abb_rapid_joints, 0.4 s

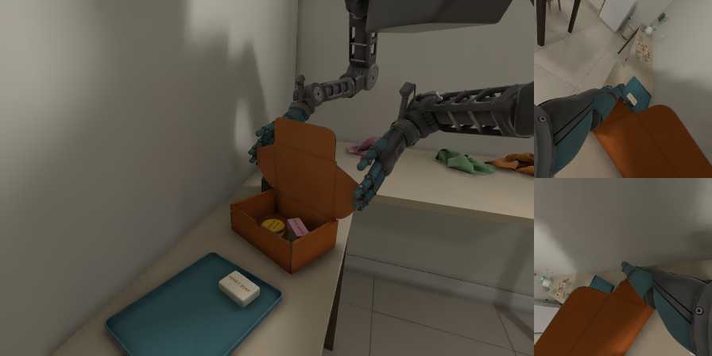R joints -23 27 -33 122 24 -32 82, 312 18 198, 0 94 -33, 87 -16 -46, 30, tips 56 104 74, 28 144 97, 4 154 102, -17 145 97. L joints -1 51 -92 130 -56 -97 -150, 216 164 197, 86 -39 -34, -20 -86 47, 31, tips 56 -104 74, 29 -146 94, 5 -154 100, -18 -146 96. Torso joints 554. Base. Camera 454 733 419, -12 -91 -40, -99 13 0
T_ROB_R: MoveAbsJ [-23.0,26.9,-33.5,121.8,24.2,-32.1,81.7], vmax, fine, tool0;
T_ROB_R: g_MoveTo 30.1;
T_ROB_R: Set_thumb [55.7,103.7,74.1];
T_ROB_R: Set_index [27.7,143.9,96.6];
T_ROB_R: Set_middle [4.1,153.5,102.1];
T_ROB_R: Set_ring [-17.3,145.1,97.1];
T_ROB_L: MoveAbsJ [-0.9,51.3,-92.4,129.8,-56.4,-97.2,-149.7], vmax, fine, tool0;
T_ROB_L: g_MoveTo 31.1;
T_ROB_L: Set_thumb [56.1,-103.7,74.5];
T_ROB_L: Set_index [28.7,-145.5,93.8];
T_ROB_L: Set_middle [5.3,-154.1,100.5];
T_ROB_L: Set_ring [-18.2,-146.0,96.4];
Set_torso [553.6];
Set_base [0.0,0.0,0.0];

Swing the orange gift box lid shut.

T_ROB_R: MoveAbsJ [-19.1,25.2,-36.0,117.7,26.2,-29.5,80.0], vmax, fine, tool0;
T_ROB_R: g_MoveTo 29.7;
T_ROB_R: Set_thumb [55.9,103.4,74.6];
T_ROB_R: Set_index [26.7,146.0,93.6];
T_ROB_R: Set_middle [4.0,153.5,102.2];
T_ROB_R: Set_ring [-17.2,145.1,97.1];
T_ROB_L: MoveAbsJ [1.1,51.9,-91.2,128.1,-56.5,-94.5,-148.8], vmax, fine, tool0;
T_ROB_L: g_MoveTo 28.5;
T_ROB_L: Set_thumb [55.8,-103.8,74.5];
T_ROB_L: Set_index [24.7,-142.2,99.2];
T_ROB_L: Set_middle [3.5,-152.2,103.2];
T_ROB_L: Set_ring [-17.9,-145.2,97.5];
Set_base [0.0,-0.2,0.0];
